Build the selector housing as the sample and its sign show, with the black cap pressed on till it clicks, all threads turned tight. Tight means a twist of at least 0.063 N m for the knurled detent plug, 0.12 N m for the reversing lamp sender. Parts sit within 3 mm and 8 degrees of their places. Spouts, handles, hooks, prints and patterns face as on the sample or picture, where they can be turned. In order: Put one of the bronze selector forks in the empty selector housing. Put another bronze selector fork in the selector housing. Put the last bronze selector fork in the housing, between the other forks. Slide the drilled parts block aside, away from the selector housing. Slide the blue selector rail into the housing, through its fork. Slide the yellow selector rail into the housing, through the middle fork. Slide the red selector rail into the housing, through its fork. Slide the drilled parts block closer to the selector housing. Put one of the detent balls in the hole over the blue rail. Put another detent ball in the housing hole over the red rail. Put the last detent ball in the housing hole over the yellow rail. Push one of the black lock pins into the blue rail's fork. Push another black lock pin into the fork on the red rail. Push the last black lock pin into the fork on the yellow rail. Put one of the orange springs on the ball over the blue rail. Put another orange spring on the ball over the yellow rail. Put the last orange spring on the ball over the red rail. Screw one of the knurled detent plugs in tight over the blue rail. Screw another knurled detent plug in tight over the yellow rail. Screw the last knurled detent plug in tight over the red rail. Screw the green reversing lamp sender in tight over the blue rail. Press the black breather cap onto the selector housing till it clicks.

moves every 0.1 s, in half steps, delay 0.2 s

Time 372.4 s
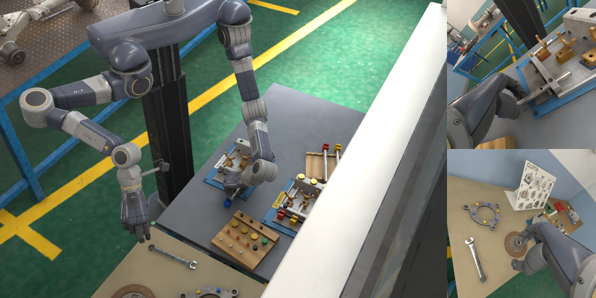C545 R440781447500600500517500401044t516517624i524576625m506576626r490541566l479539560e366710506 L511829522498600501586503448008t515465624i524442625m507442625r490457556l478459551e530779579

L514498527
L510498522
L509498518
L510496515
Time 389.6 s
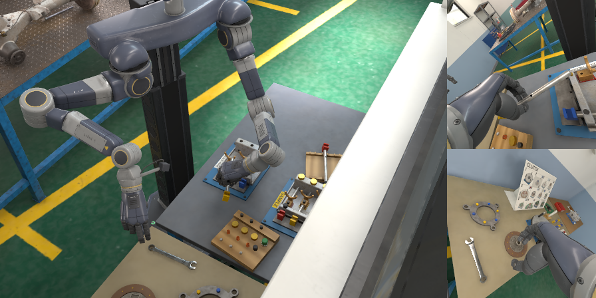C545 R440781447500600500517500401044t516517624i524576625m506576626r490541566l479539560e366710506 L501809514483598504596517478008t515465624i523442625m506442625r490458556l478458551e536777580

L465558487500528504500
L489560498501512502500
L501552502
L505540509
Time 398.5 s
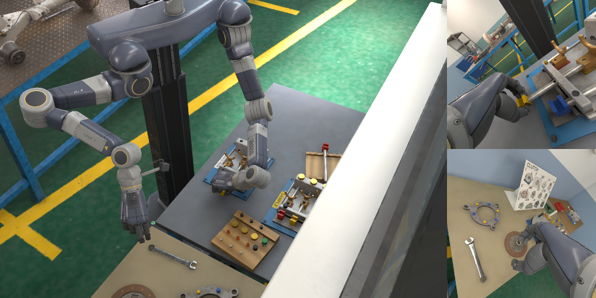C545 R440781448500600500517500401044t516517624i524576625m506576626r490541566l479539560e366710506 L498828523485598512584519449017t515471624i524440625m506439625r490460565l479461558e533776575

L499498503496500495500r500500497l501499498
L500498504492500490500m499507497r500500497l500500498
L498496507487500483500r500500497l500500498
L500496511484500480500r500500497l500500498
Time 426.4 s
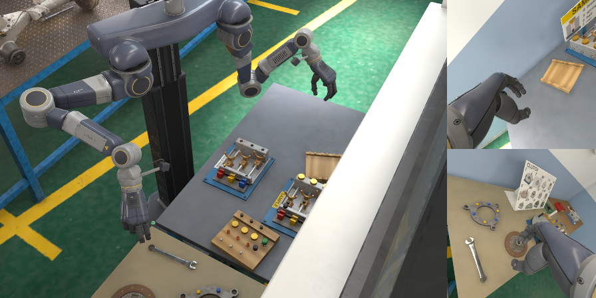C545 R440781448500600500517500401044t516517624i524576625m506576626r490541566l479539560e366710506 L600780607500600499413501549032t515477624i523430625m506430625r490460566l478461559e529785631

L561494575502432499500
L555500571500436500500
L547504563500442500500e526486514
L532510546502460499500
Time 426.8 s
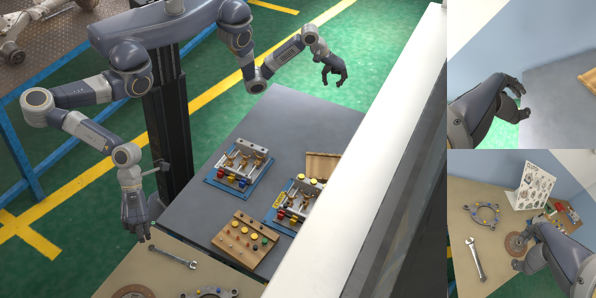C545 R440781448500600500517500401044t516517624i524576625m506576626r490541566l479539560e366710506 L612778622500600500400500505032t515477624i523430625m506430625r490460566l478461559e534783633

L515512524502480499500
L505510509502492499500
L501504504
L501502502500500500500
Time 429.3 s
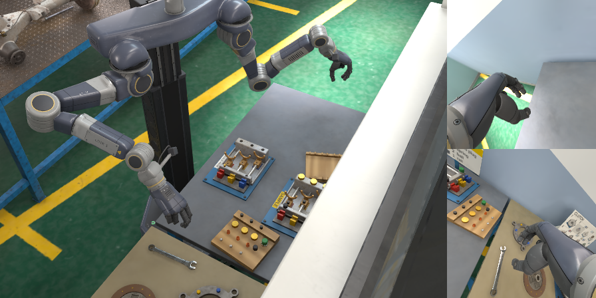C545 R466785462500600500580500440042t515519624i524574625m506575625r490540566l478539560e374707496 L620781632500600500404500473032t515477624i523430625m506430625r490460566l478461559e537781634

R582524546499430498500
R582524546499430498500
R582524546499430498500e578564458
R582526546500430500500
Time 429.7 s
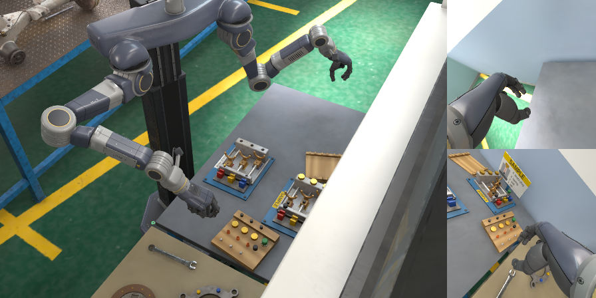C545 R484790471500600500599501487042t515519624i524574625m506575625r490540566l478539560e387712485 L620781632500600500404500473032t515477624i523430625m506430625r490460566l478461559e537781634

R582528546500432500500
R582534546499432498500e610554475
R578540543499434498500
R567548537499444498500
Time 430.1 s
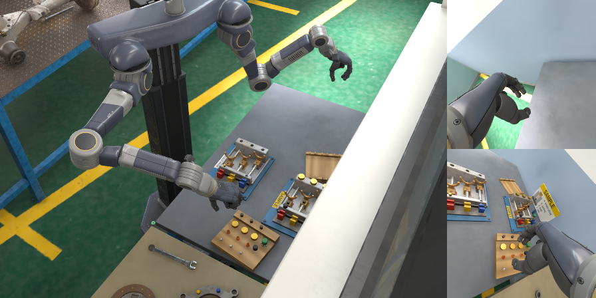C545 R505797482499600501590500544042t515518624i524575625m506575625r490540566l478539560e412729475 L620781632500600500404500473032t515477624i523430625m506430625r490460566l478461559e537781634

R552556530499456498500
R529564519497472499500e562536511
R510564509497488499500e535532513
R501550502e517526511
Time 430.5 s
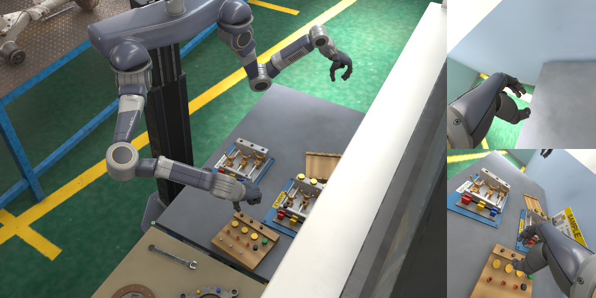C545 R518807489500600501568500573042t515518624i524575625m506575625r490540566l478539560e429737475 L620781632500600500404500473032t515477624i523430625m506430625r490460566l478461559e537781634

R497532499500500500500
R496514500
R497504499
hold
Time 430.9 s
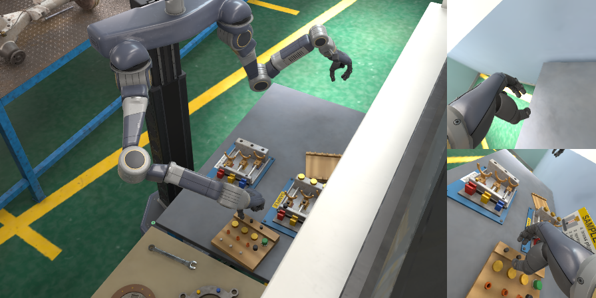C545 R520818490500600500564500577042t515518624i524575625m506575625r490540566l478539560e434742478 L620781632500600500404500473032t515477624i523430625m506430625r490460566l478461559e537781634

hold
hold
R497510499
R496522500499498498500
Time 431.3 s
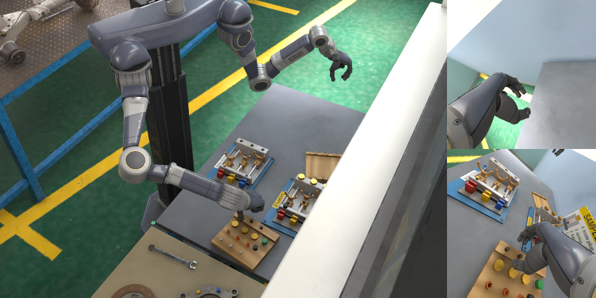C545 R520819490500600500564500577042t515518624i524575625m506575625r490540566l478539560e434743478 L620781632500600500404500473032t515477624i523430625m506430625r490460566l478461559e537781634

R496528500
R497528499
R498526501
R498522501
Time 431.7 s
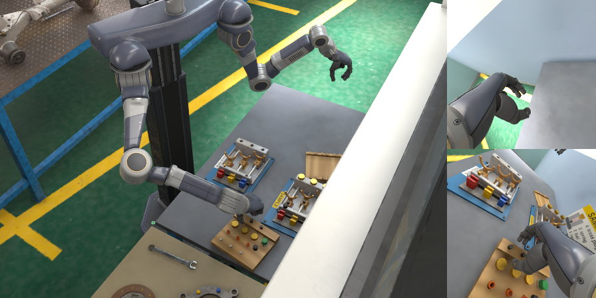C545 R519824490500600500563500578042t515518624i524575625m506575625r490540566l478539560e434745479 L620781632500600500404500473032t515477624i523430625m506430625r490460566l478461559e537781634

R498512501500500500500
hold
hold
Rt500504500i500496500m500496500
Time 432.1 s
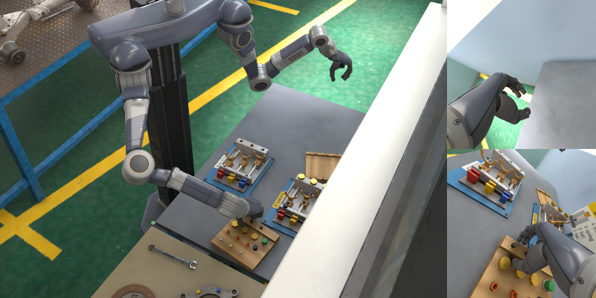C545 R519828490500600500563500578042t515518624i524575625m506575625r490540566l478539560e436748480 L620781632500600500404500473032t515477624i523430625m506430625r490460566l478461559e537781634

Rt500505500i500495500
Rm500495500
Rt500504500i500495500m500496500
Rt500503500i500495500m500496500
Rt500503500i500495500m500496500
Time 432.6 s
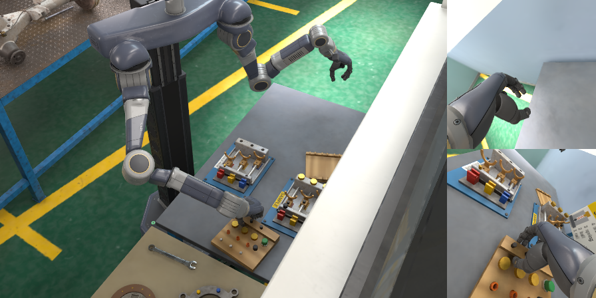C545 R519828490500600500563500578032t515523624i524570625m506570625r490540566l478539560e436748480 L620781632500600500404500473032t515477624i523430625m506430625r490460566l478461559e537781634

Rt500501500i500501500m500495500
Rt501512497i499494498m500495498r500500499l501500499
Rt502525492i498487496m499490495r500500497l501500497
Rt504535486i498482494m499484493
Rm499484493r500500497l501500497
R493498505t504534486i497481494m499483493r500500497
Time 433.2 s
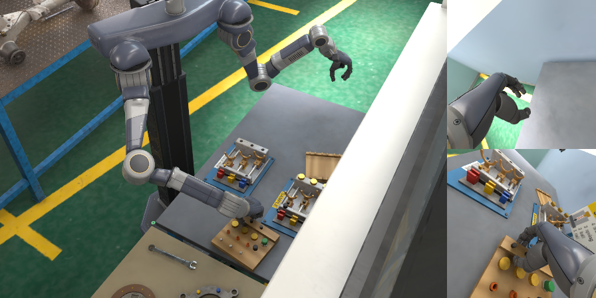C545 R519828490500600500563500578026t515526624i524567625m506567625r490540565l479539559e436748480 L620781632500600500404500473032t515477624i523430625m506430625r490460566l478461559e537781634

R488498509r500500497l500500498
R478498517r500500497l500500498e481494496
R469498525500502500500e470494494 L496498501
R458498531r500501497l500501498e458498497
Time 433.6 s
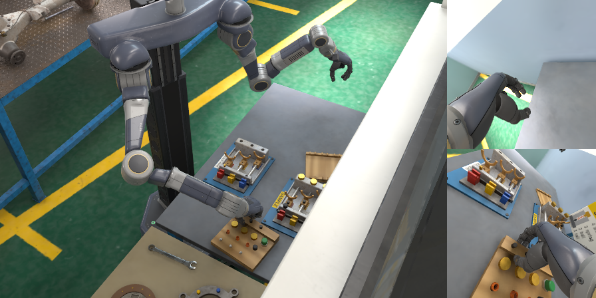C545 R519828490500600500563500578024t514527624i523566625m505566625r490540561l479539555e434748480 L620781632500600500404500473032t515477624i523430625m506430625r490460566l478461559e537781634

R451498535500502500500e451500499
R448498539500504500500e449498502
R449500541t508534486r500501498l500501498e450496504
R452500542e455496504
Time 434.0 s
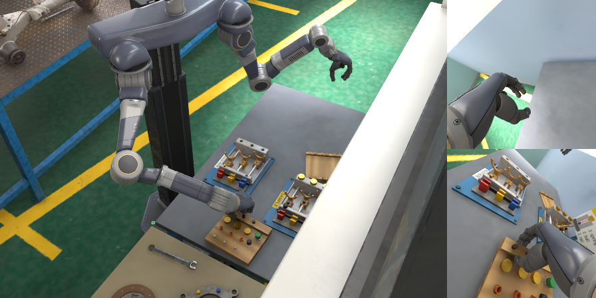C545 R511828496500600500564500577024t512527624i523565625m505567625r490541558l479540553e426747480 L620781632500600500404500473032t515477624i523430625m506430625r490460566l478461559e537781634

R452498544e457496505
R452498544t509534486r499502499l500501500e459494505
R455500545e463492505
R456498547e466492506
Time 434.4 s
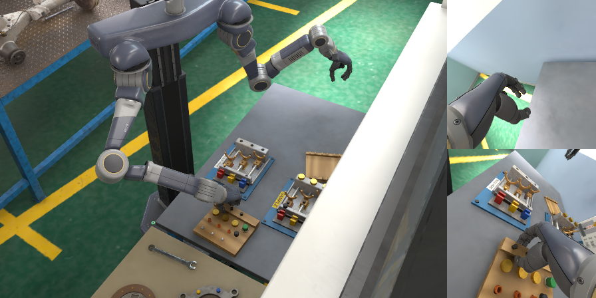C545 R499828506500600500565500576024t512527624i523565625m505567625r490542556l478541551e413746481 L620781632500600500404500473032t515477624i523430625m506430625r490460566l478461559e537781634

R457498546e468492506
R463498538e476494505
R471498530e480494503
R480500520e488496502
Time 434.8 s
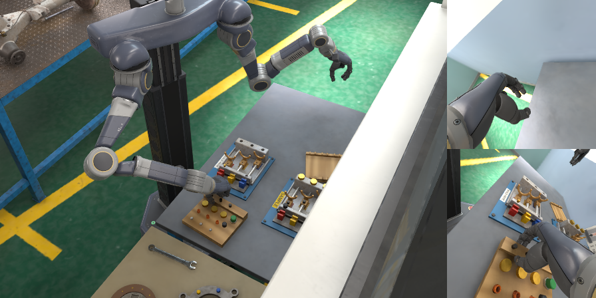C545 R491828515500600500565500576024t513527624i523565625m505566625r490543556l478542551e407745482 L620781632500600500404500473032t515477624i523430625m506430625r490460566l478461559e537781634

R488500513
hold
R495498504
hold
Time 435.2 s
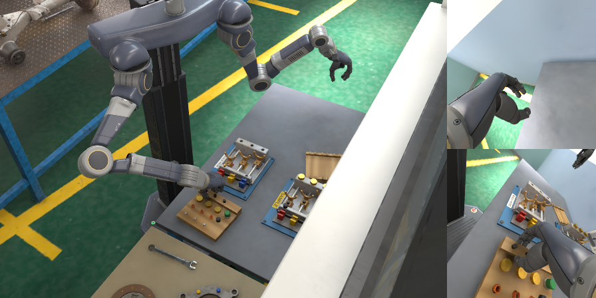C545 R487828520500600500565500576024t513527624i523565625m505566625r490543556l478542551e404743482 L620781632500600500404500473032t515477624i523430625m506430625r490460566l478461559e537781634

hold
hold
Rt504518495i499491498m500491497
Rt499500500i500499500m500499500
Rt500499500i500501500m500501500
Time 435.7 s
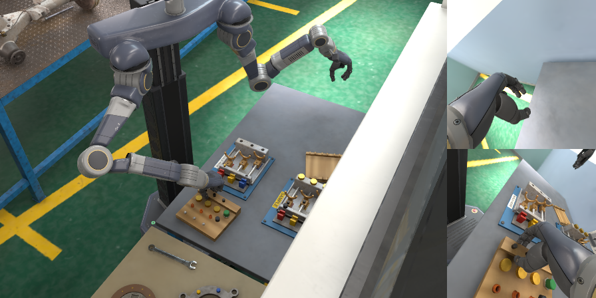C545 R486828520500600500565500576024t513527624i523565625m505566625r490543556l478542551e404743482 L620781632500600500404500473032t515477624i523430625m506430625r490460566l478461559e537781634

R498496501t500498500i500503500m500503500
R498492501t500497500i500504500m500504500
R498484501t501493500i500508500m500508500r500499502l500499501
R498476501t502493500m500506500r501496503l501498505
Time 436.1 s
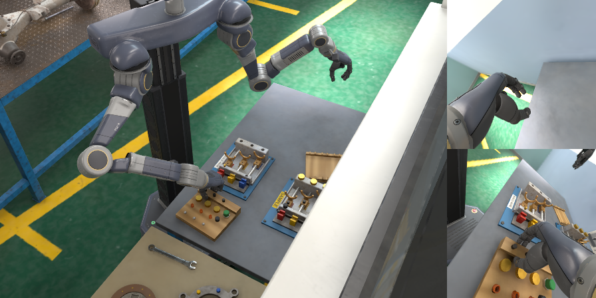C545 R486827520500600500565500576030t513524624i523568626m506569625r490543556l478542551e404743482 L620781632500600500404500473032t515477624i523430625m506430625r490460566l478461559e537781634

R500470500t502496500r500499505l500499503
R500474500r500499503l501498504
R498482501i501501500m501500500r500501505l501498503
R498490501l501499503
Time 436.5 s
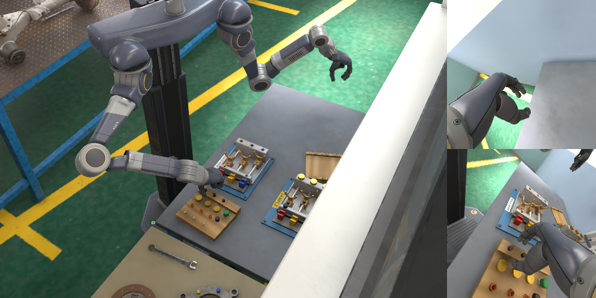C545 R486822520500600500565500576043t515517624i523575626m506576625r490541560l478540555e403741482 L620781632500600500404500473032t515477624i523430625m506430625r490460566l478461559e537781634

Rr500501503
R498498501r500500502l500500502
hold
Rr500499501l500500501
Rr500499501
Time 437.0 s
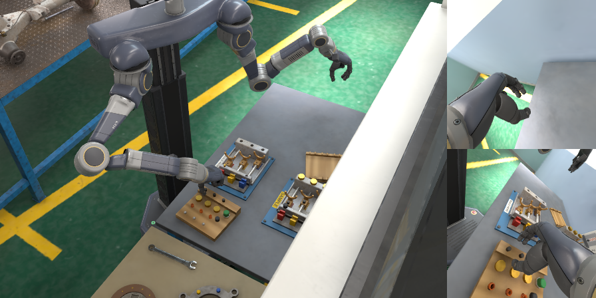C545 R486820520500600500565500576044t515517624i524576626m507576625r490541565l479539559e403739481 L620781632500600500404500473032t515477624i523430625m506430625r490460566l478461559e537781634

B499499501
B495494506
B488484515
B480472525
B472462533
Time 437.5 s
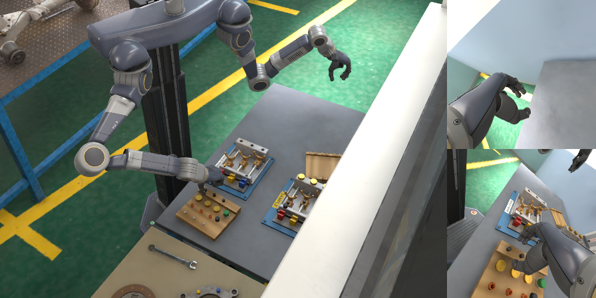C545 R486820520500600500564500577044t515517624i524576626m507576625r490540566l479539560e402739481 L618782634499600500404500472032t515477624i523430625m506430625r490460566l478461559e535781635

B467455539
B465452543
B466452543
B469456540
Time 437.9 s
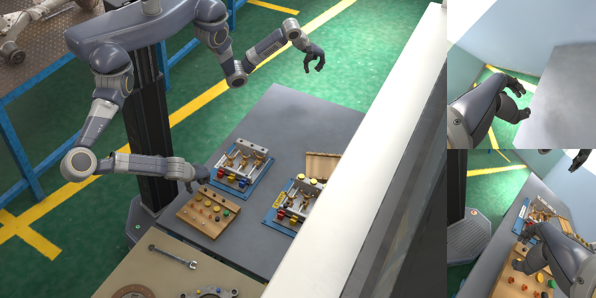C545 R471820523500600500556500583044t515517624i524576626m507576625r490540566l479539560e394739475 L590781650500600500408500462032t515477624i523430625m506430625r490460566l478461559e512781641

B473462534
B479471527
B487482517
hold
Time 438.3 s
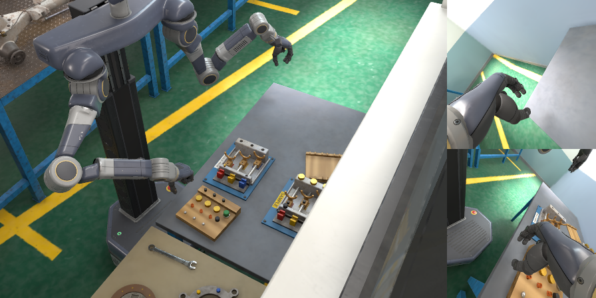C545 R457820523500600500546500589044t515517624i524576626m507576625r490540566l479539560e386739467 L561781663500600500413500451032t515477624i523430625m506430625r490460566l478461559e483781646

hold
hold
hold
hold
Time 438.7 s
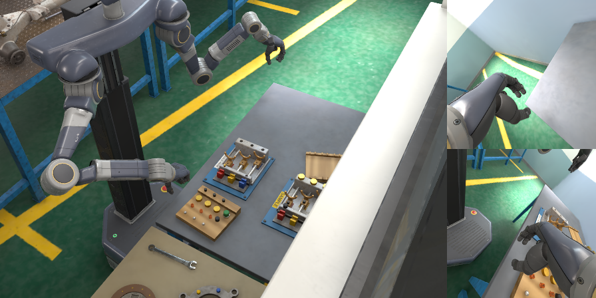C545 R455820523500600500544500590044t515517624i524576626m507576625r490540566l479539560e384739464 L556781665500600500414500450032t515477624i523430625m506430625r490460566l478461559e476781646

hold
hold
hold
hold
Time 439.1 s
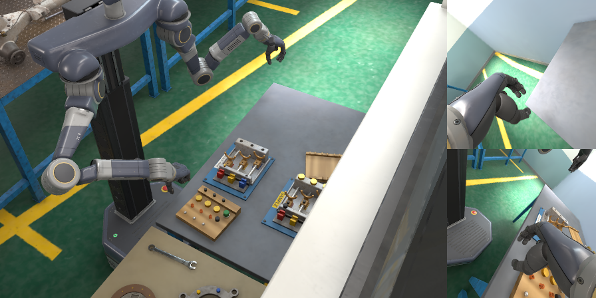C545 R455820523500600500544500590044t515517624i524576626m507576625r490540566l479539560e384739465 L556781665500600500414500450032t515477624i523430625m506430625r490460566l478461559e476781646

hold
hold
Rt500497501i499505501m499495497
Rt500487502i496515502m498479485
Rt500478500i493523499m499473469
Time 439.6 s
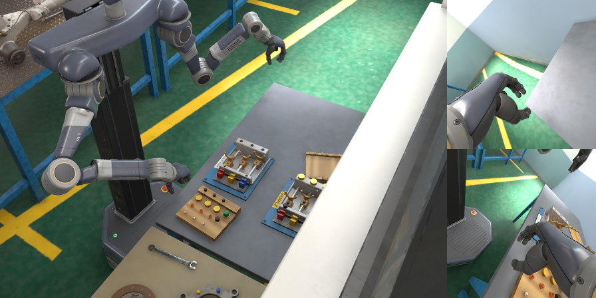C545 R455820523500600500544500590044t515517624i524576626m507576625r490540566l479539560e384739465 L556781665500600500414500450032t515477624i523430625m506430625r490460566l478461559e476781646

Rt500476498i494522497m501476457
Rt500483497i495514496m501490471
Rm501496486
Rm500499494
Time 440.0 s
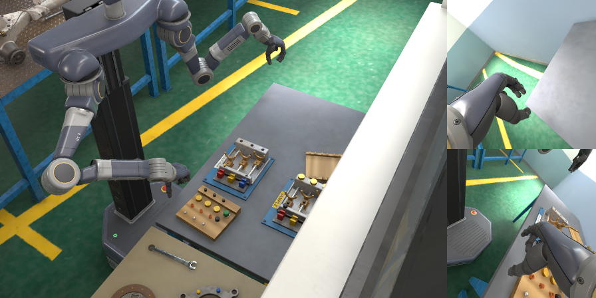C545 R455820523500600500544500590062t515496625i518599626m505546592r490540566l479539560e384739465 L556781665500600500414500450032t515477624i523430625m506430625r490460566l478461559e476781646

Rm500500495
R499498498t501504501i500496500
R500490496500504500500t501512501i500489500
R506484487500512500500t500513501
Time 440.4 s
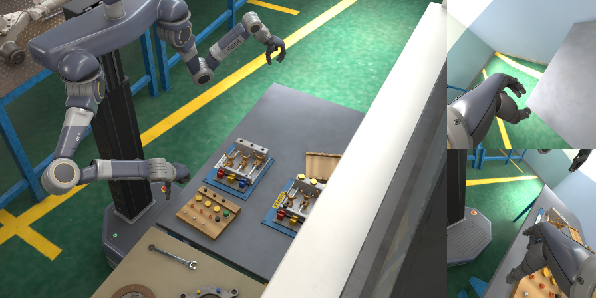C545 R455820523500600500544500590070t515488623i515601625m506543576r490540566l479539560e384739465 L556781665500600500414500450032t515477624i523430625m506430625r490460566l478461559e476781646

R518482468502530499500t500512498i500494497
R530484448501546497500t500510493i500492487
R537492435503556497500t500512485i500488483e473490502
R542500429503562497500t500510485i501490486e482494503
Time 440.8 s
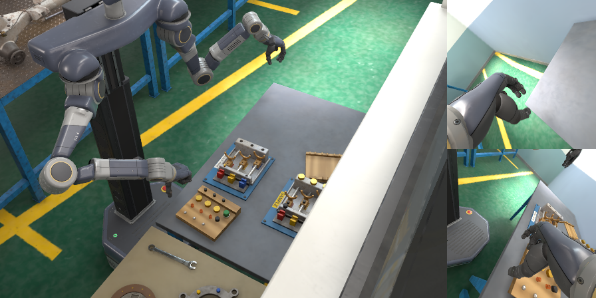C545 R458817518500600501558499582048t515504623i515588624m506544575r490540566l479539560e379738465 L556781665500600500414500450032t515477624i523430625m506430625r490460566l478461559e476781646

R545504425501564497500t501511489i501490493
R543508428501562497500t501512495i501490498
R538516436500556496500i501495500
R530522448500546496500t501507500i501495500
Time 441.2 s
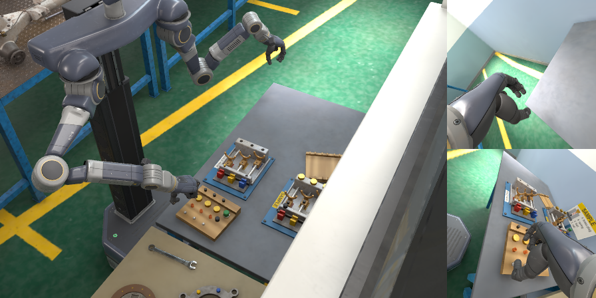C545 R468817502503600501588497547025t516518607i516573608m506544575r490540566l479539560e376738465 L556781665500600500414500450032t515477624i523430625m506430625r490460566l478461559e476781646

R517522470501530497500t500498500i500498499m500500499
R506518487500514500500t500503498i501491496m500500497r500500498l500501498
R500512496t500501500i500499500m501500500r499500500l501500500
R500504500499502498500t501503500m500500501r500500501l500500501
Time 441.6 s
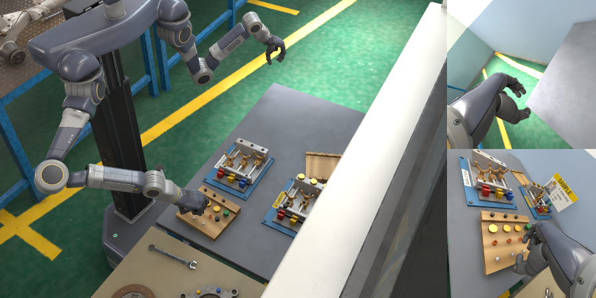C545 R474822493505600502598495520016t517525606i517567607m506544574r490540566l479539559e375746469 L556781665500600500414500450032t515477624i523430625m506430625r490460566l478461559e476781646

Rt501504499i501497500m500500501r500501500l501500500
Rt501510496i502489496m500500497r500500497l500500497
Rt500499501i500501501m500500501r500500501l501500500
R498500501r500500501l500500501
